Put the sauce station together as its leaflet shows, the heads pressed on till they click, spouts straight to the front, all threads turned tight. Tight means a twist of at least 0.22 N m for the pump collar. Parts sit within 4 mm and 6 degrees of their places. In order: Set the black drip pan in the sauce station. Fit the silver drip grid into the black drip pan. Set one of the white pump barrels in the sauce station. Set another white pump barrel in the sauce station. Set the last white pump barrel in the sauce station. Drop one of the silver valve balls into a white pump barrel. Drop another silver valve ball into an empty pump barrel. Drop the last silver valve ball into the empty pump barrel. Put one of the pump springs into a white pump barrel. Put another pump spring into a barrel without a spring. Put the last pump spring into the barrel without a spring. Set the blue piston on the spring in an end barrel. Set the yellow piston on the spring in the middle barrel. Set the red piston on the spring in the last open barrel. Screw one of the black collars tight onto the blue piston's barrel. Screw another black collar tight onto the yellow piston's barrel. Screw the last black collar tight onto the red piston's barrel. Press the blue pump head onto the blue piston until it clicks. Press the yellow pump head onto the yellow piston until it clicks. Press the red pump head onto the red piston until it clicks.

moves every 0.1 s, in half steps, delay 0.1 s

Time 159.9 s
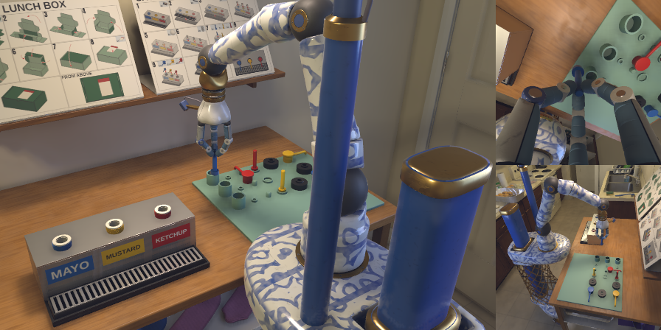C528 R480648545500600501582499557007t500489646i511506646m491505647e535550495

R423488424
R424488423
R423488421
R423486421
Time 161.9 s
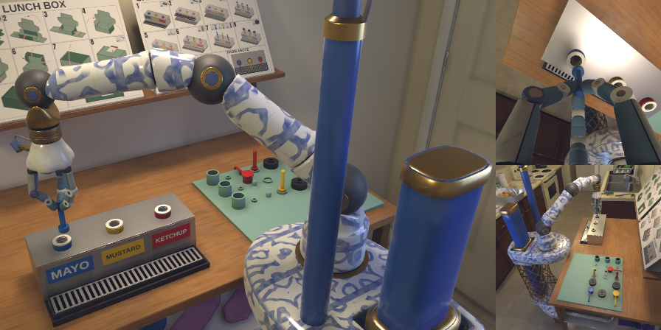C528 R404642469500600500582499557007t500489646i511506646m491505647e485575478

hold
hold
hold
hold
R502502499502500506500
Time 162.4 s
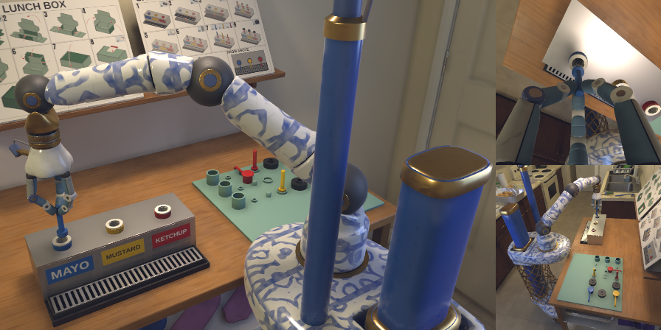C528 R403643469500600500582500557007t500489646i511506646m491505647e484576477

R505504497506500513500
R508504494512500521500
R510506493514500524500
R508508494514500522500
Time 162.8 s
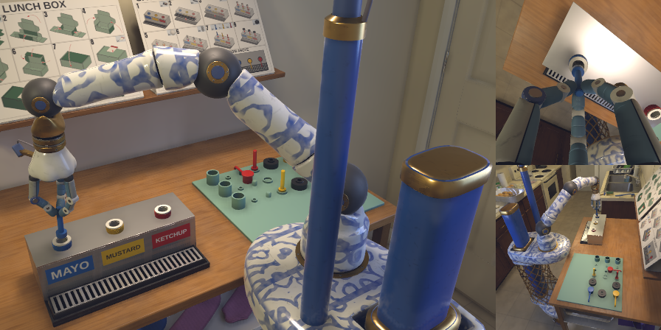C528 R404644468491600505582504557007t500489646i511506646m491505647e489571477

R508508497511500517500
R505508497
R506508498501500504500
R504508499
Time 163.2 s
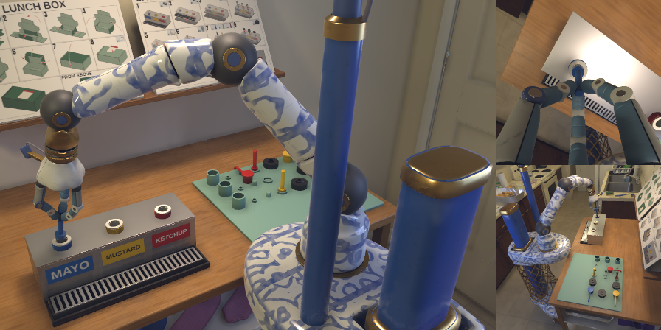C528 R405646467480597512581510558007t500489646i511506646m491505647e495564474

R506508498500500500500i489493493
R506508498
R504508499
R503508501
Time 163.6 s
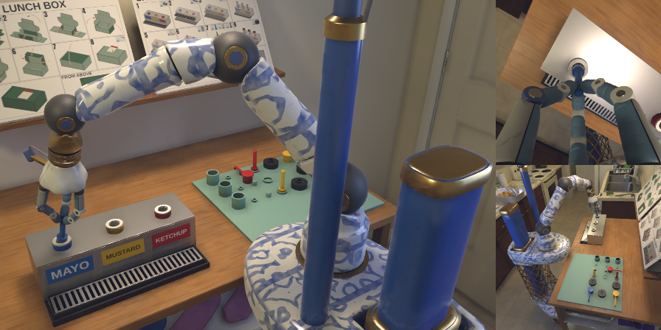C528 R406648467479597512581510558007t500489646i511506646m491505647e496564474

R500508500499500498500
R488508503494500487500
R478506510489500473500
R475510512486500468500
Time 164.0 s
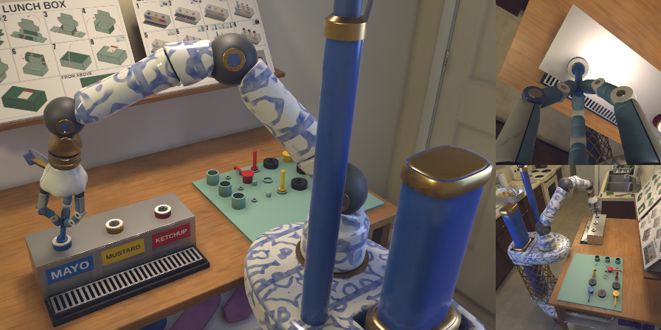C528 R406649467482598511581508558007t500489646i511506646m491505647e493566475

R478514510487500473500
R487518506492500484500
R495520503497500492500
R500512500
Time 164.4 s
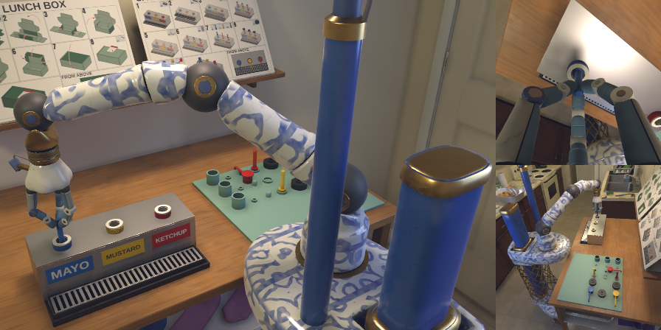C528 R402652469501600502582498557007t500489646i511506646m491505647e482580477

hold
hold
R500500500
Rt500506497i492496496m508496496
Rt500502499i497498499m503499499
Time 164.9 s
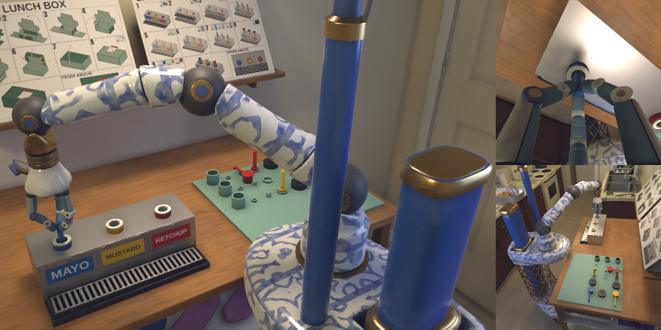C528 R402654469502600502582497557007t500489646i511506646m491505647e481581477

Rt500499500i501500500m499500500
Rt500499500i501500500m499500500
Rt500498500i501501500m499501500
Rt500498499i502501499m498501499
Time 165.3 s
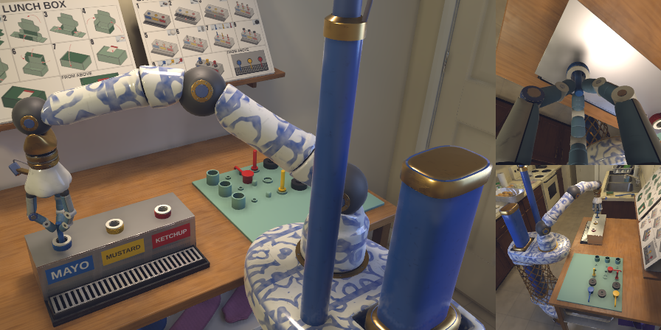C528 R402654469502600502582497557010t500487647i513507647m489506647e481581477

Rt500495499i505503499m494503499
Rt500493500i506503500m493504500
Ri504503501
hold
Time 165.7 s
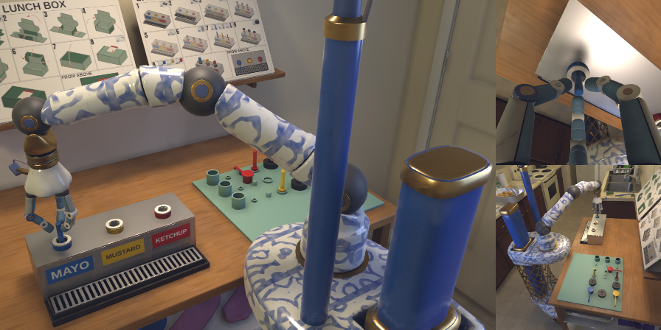C528 R402654469502600502582497557022t500481646i517509646m484509647e481581477

Rm499501500
hold
R500498500
R500488500
R503476501
R505464504
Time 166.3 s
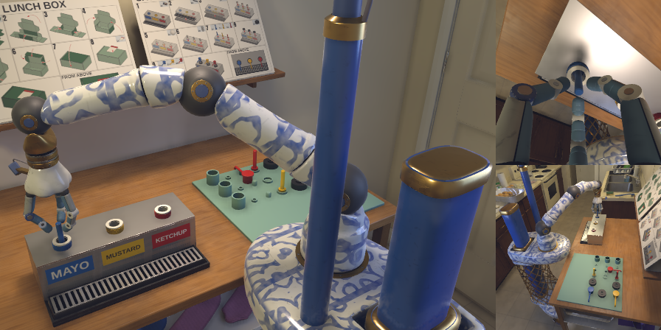C528 R401653469502600502582497557026t500479646i518511647m482510647e481581476

R511458509
R531470525
R557486541
R576498560e568438544
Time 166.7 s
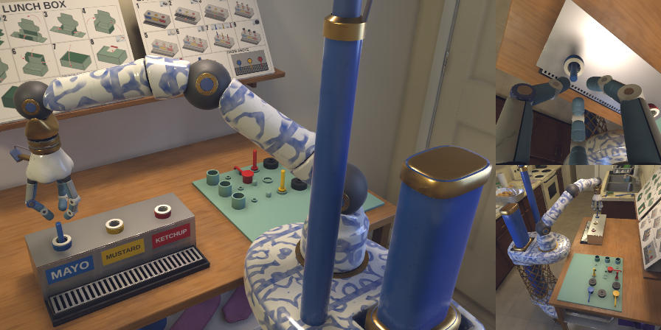C528 R405646471502600502582497557026t500479646i518511647m482510647e484576478

R586506567500500500500
R588510571500500500500
R590510570
R591510571
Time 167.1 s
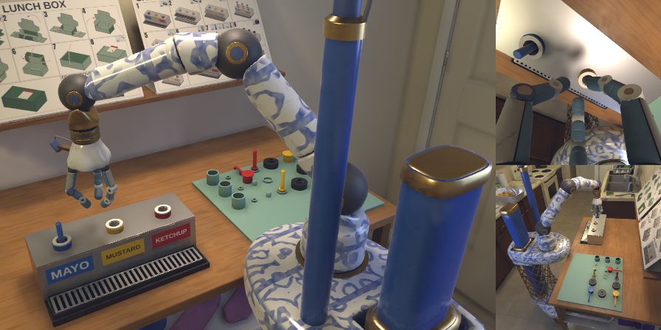C528 R422647485501600502582498557026t500479646i518511647m482510647e500563485

R591510571
R588508571
R590508570500500500500e564472510
R591510571
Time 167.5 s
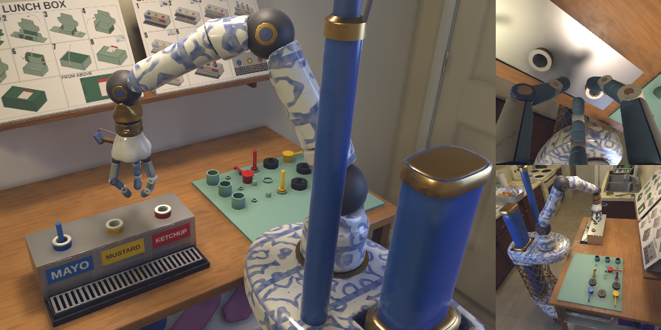C528 R441649499501600502582499557026t500479646i518511647m482510647e514555488

R590510572
R588510571
R588510571499500498500
R591510571
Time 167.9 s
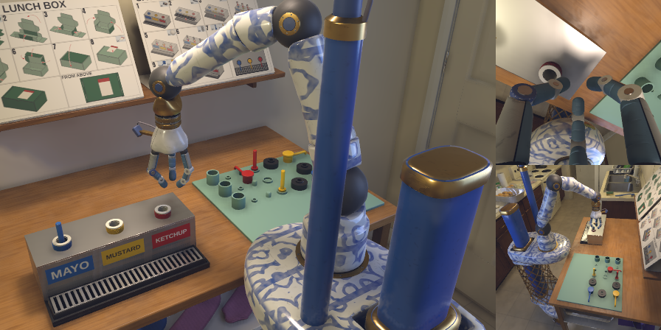C528 R460652514500600501582499557026t500479646i518511647m482510647e527550488

R590510570
R588508571
R588508571500500500500
R590510572
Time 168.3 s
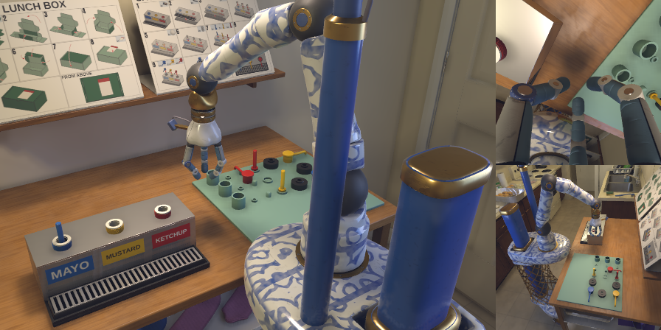C528 R479654529500600501582500557026t500479646i518511647m482510647e535548488

R590510572
R588510571
R590510570
R590510570
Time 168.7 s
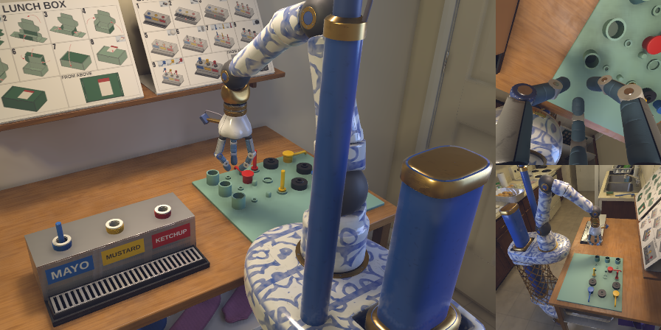C528 R498656544500600500582500558026t500479646i518511647m482510647e540548490

R588510571500500500500e530510533
R588510571
R588512571
R578514563
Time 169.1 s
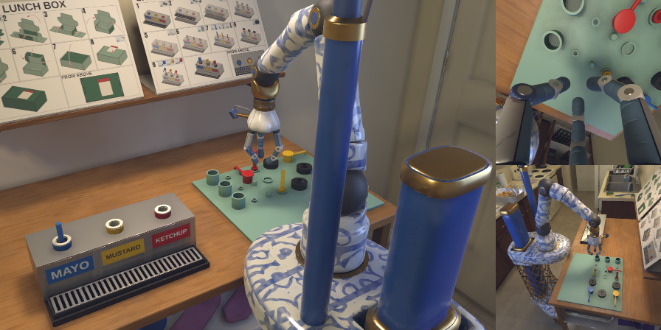C528 R517658559499600499582501558026t500479646i518511647m482510647e545550497

R565518553
R541520533
R520520515
R505512504
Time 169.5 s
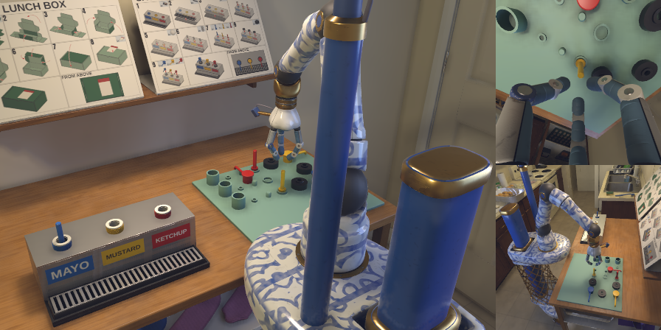C528 R531662570499600499582501558026t500479646i518511647m482510647e549554505

hold
hold
hold
R500508500
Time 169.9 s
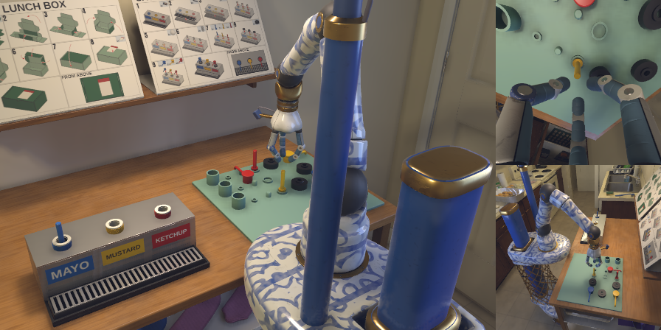C528 R532664570500600500582500558026t500479646i518511647m482510647e549554506

R502516499
R501528497
R501538497
R501542497
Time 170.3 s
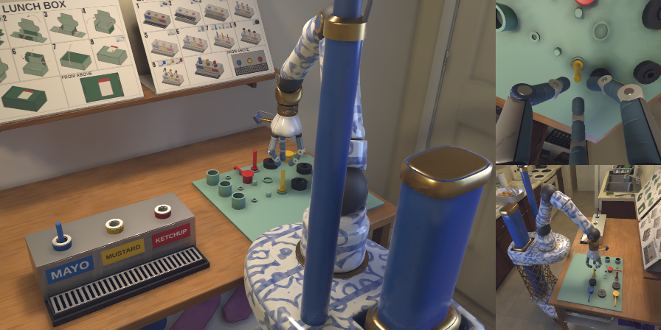C528 R532668570500600500582500558026t500479646i518511647m482510647e549555507

R502538499
R500528500
R499520498
hold
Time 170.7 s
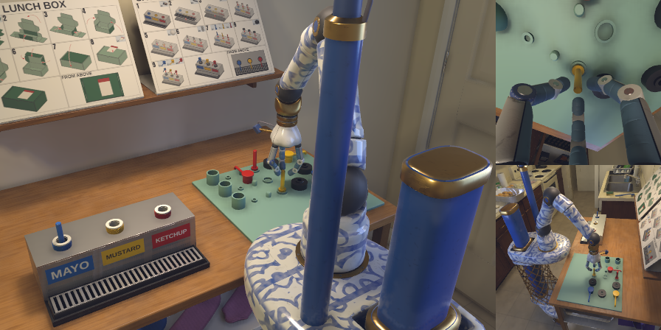C528 R532675570500600500582500558026t500479646i518511647m482510647e549558511

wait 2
R500500500
Rt500502500i497498500m503499500
Rt500505500i496497500m505497500
Ri495497500
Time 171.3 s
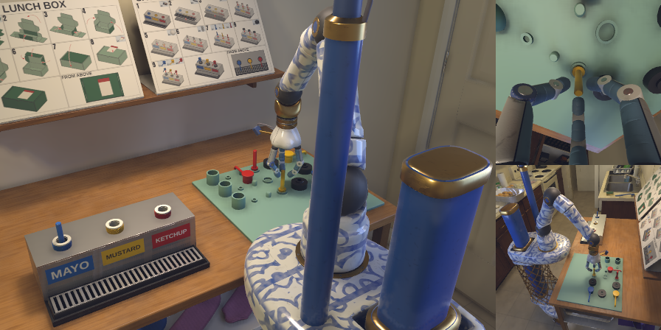C528 R532676569500600500582500558023t500480646i517510647m483510647e549558512

Rt500505500i495497500m505497500
Rt500505500i495497500m505497500
Rt500505500i495497500m505497500
Rt500505500i495497499m505497499
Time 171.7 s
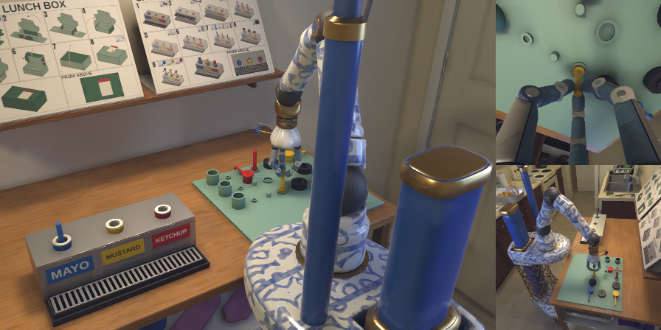C528 R532676569500600500582500558010t500487647i511506647m489506647e549558512

Rt500501499i497498498m503498498
Rt500504497i493496495m507496495
Rt500508495i489494493m511494493
R500498500i488494493
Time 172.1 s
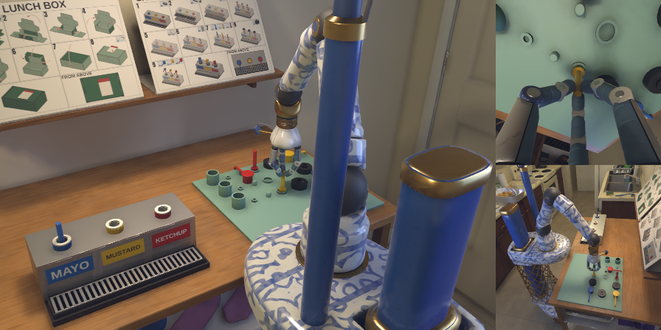C528 R532676569500600500582500558008t500487646i510506647m490505646e549558512

R500488500t500508496i489494494
R499478498
R489466488
R474458476
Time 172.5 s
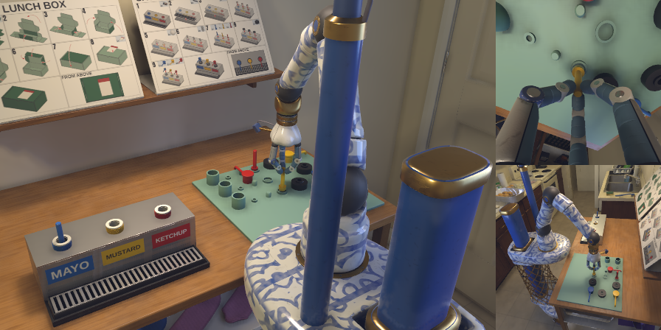C528 R532673569500600500582500558007t500488646i510506646m490505646e549557511

R452460460
R432466445
R420468435
R418468432e483480453
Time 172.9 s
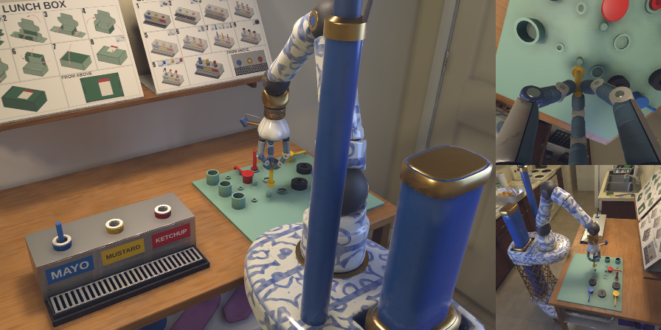C528 R520665560500600500582500558007t500488646i510506646m490505646e545552502

R418468432500500500500e485482457
R420470431
R417468430
R417470430
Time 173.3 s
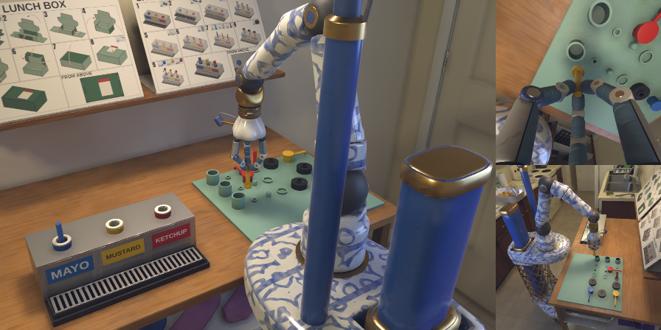C528 R503658545500600501582499558007t500488646i510506646m490505646e542548492

R418470432
R418468432
R418468432
R418470432
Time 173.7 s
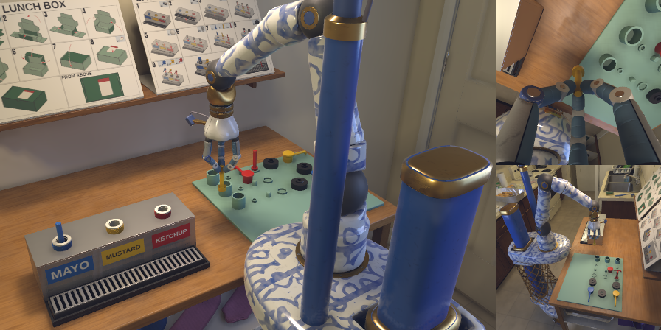C528 R485652531500600501582499557007t500488646i510506646m490505646e538547485

R418470432
R417468430
R418468432
R418470432
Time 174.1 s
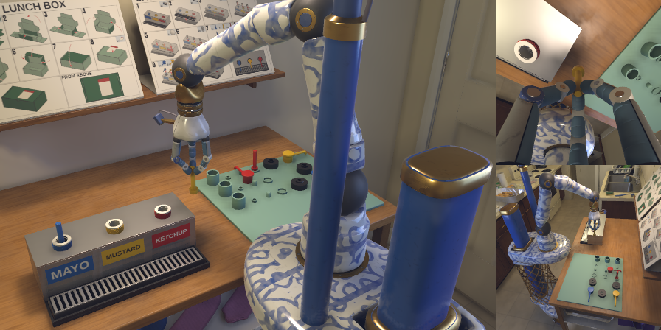C528 R468645517500600501582499557007t500488646i510506646m490505646e534547483

R418470435
R417470433t500508496i490493494
R417474430e454518514
R417478430
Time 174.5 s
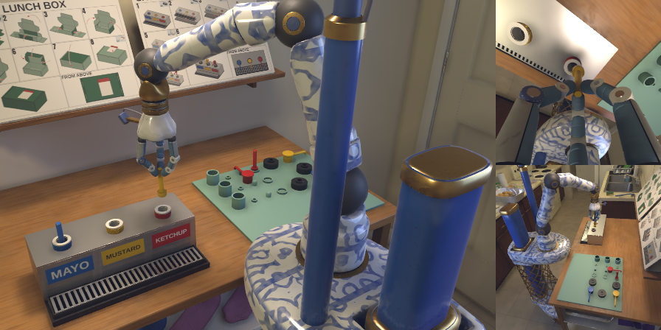C528 R450639502500600501582499557007t500488646i510505646m490505646e526549483

R418486432
R419496434498500501500
R435514447
R455528462
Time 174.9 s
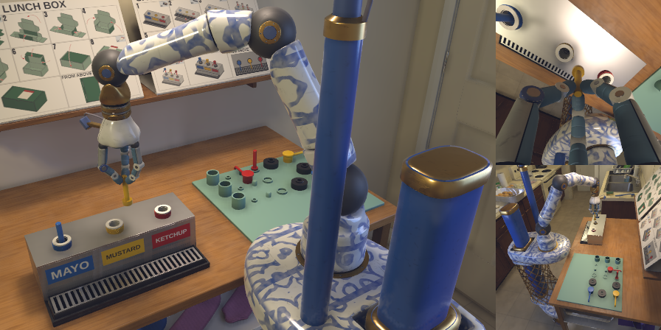C528 R433637488501600501582499557007t500488646i510505646m490505646e513554485

R478530481
R492526491
R499516498
hold
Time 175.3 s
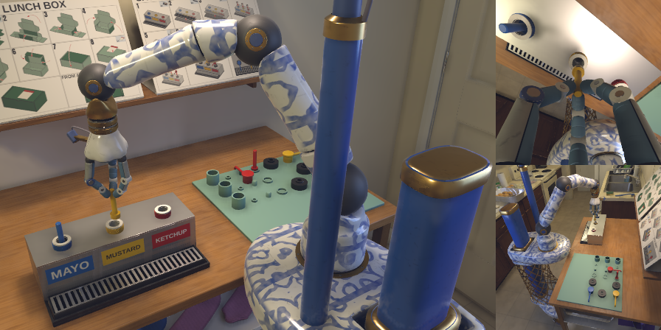C528 R428643484500600500582500557007t500488646i510505646m490505646e507558485

hold
hold
hold
R502502499503500508500
R506504498506500516500
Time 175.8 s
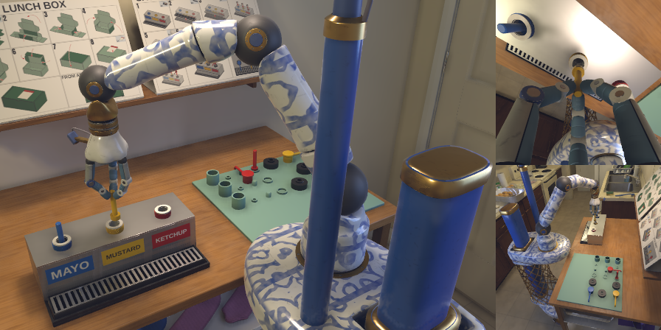C528 R428643484500600500582500557007t500488646i510505646m490505646e507558485

R512506497510500522500
R512508497511500527500
R509508496508500523500
R506506498508500519500
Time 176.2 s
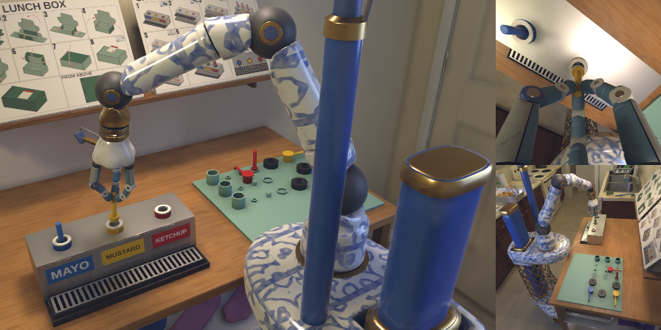C528 R429645484485599507581508558007t500488646i510505646m490505646e514553481

R504508499
R505510497
R506510498
R506508498
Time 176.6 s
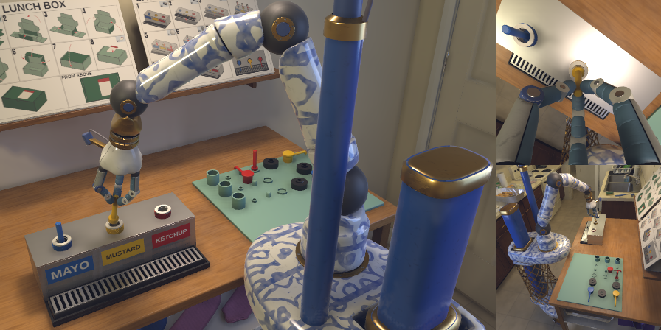C528 R430646484477597510580513558007t500488646i510505646m490505646e518551479

R506506498
R503506498
R502508499
R498510501499500498500
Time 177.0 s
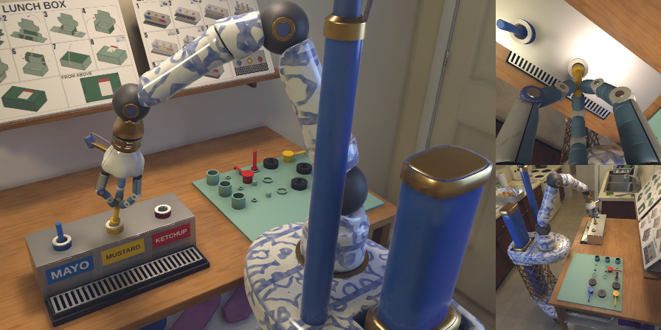C528 R431648483477597510580513558007t500488646i510505646m490505646e518551479

R489508505494500487500
R480506509489500476500
R473508511487500470500e435548543
R478512510488500472500
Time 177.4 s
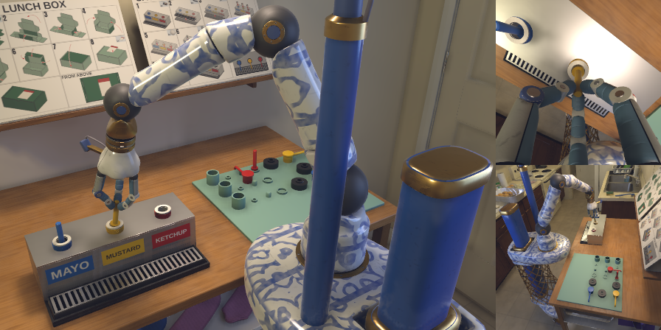C528 R430650484486599506581508558007t500488646i510505646m490505646e513554482

R487518509492500481500
R495520503
R500514500
hold
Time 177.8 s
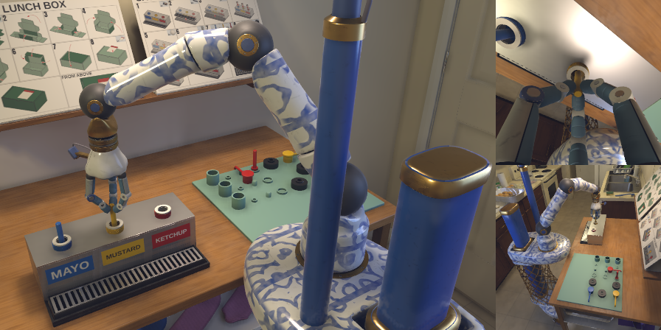C528 R427653485500600500582500558007t500488646i510505646m490505646e503562488

hold
hold
Rt500504498i495496497m505497497
Rt500500501i499500500m501500500
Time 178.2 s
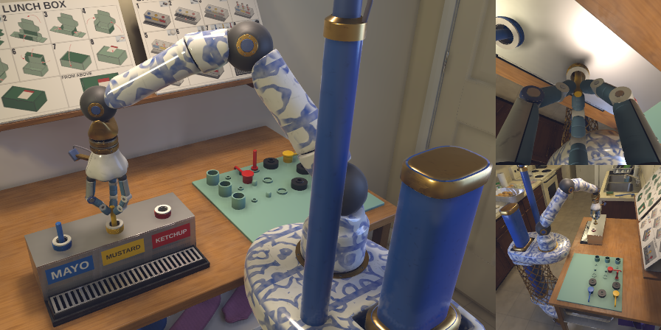C528 R427654485500600500582500558007t500488646i510505646m490505646e503562488

Rt500499500i501501500m499500500
Rt500499500i501501500m499501500
Rt500498499i502501499m498501499
Rt500497499i502501499m498501499
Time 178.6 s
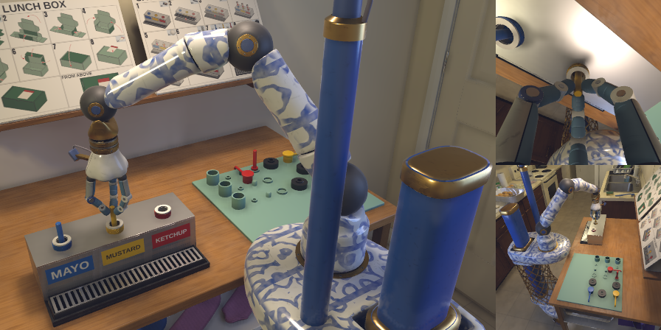C528 R427654485500600500582500558011t500486647i512507647m489506647e503562488

Rt500493500i506504500m494504500
Rt500495501m494504501
hold
Rt500499500
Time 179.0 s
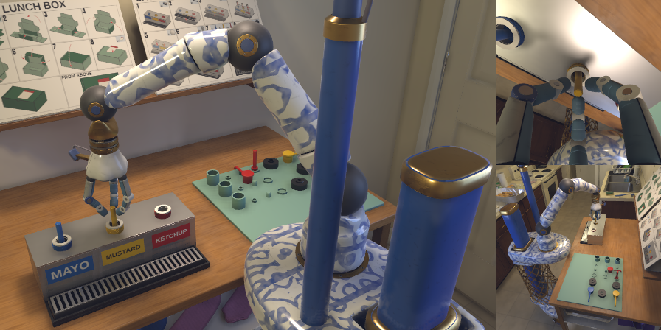C528 R427654485500600500582500558023t500480647i517510646m483510647e503562488

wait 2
R500494500
R500484500
R503472501
R505460504
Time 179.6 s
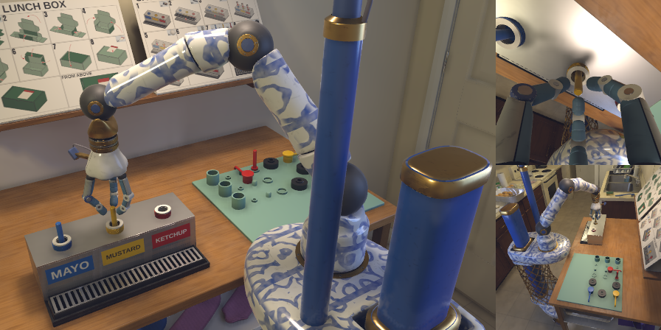C528 R427653485500600500582500558025t500479646i518510647m482510647e503562488

R512462518
R526478538
R541494561
R555504579500498500500
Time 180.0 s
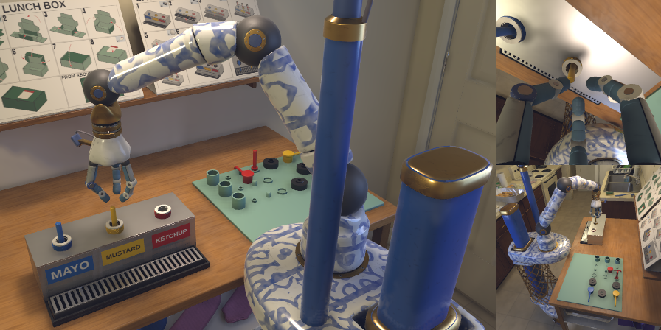C528 R430646489499600500582500558025t500479646i518510647m482510647e508559488

R562508586500496500500
R565510589500494500500
R563510590499492498500e539492526
R563510590501492497500e536494529
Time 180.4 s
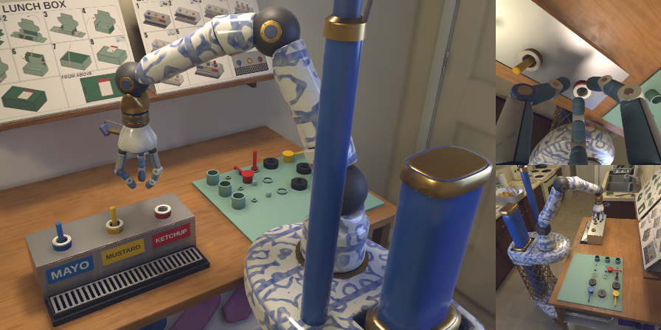C528 R442648506499600500580501560025t500479646i518510647m482510647e517555491

R563512590502494499500
R563510590500494500500
R563510590500494500500
R563512590502494499500
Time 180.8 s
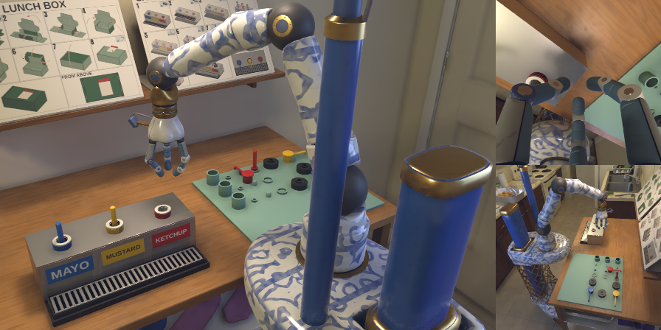C528 R455650525499600499577501564025t500479646i518510647m482510647e524554497

R563512590502492499500
R563510590502492499500
R563510590500494500500
R563510590500494500500e526516538
